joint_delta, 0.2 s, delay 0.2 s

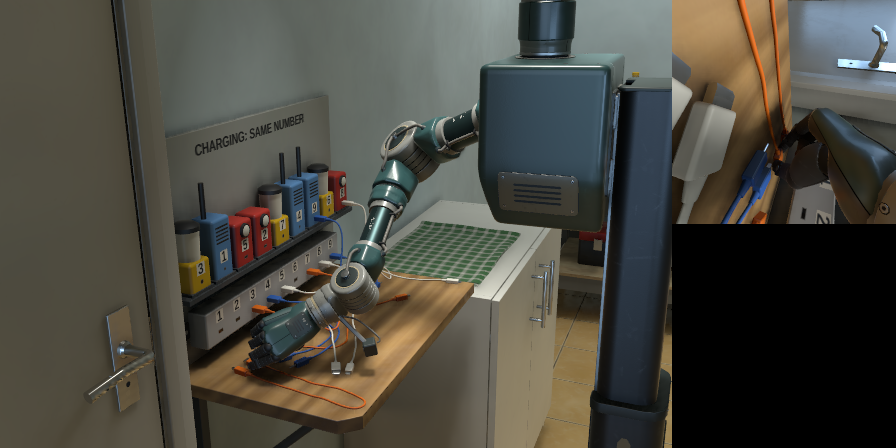R joints 67 22 -123 97 -23 -46 48, 522 60 12, 78 -10 -61, 13 99 0, 3, tips 14 34 124, 16 61 125, 6 44 67, -10 41 59, -21 40 54. Torso joints 824. Base. Camera -146 1043 625, 43 -85 -29, -90 -44 -3

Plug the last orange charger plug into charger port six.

R510500496510511496497497t503523491i504477490m500500497r500501497l500501498 B500500500
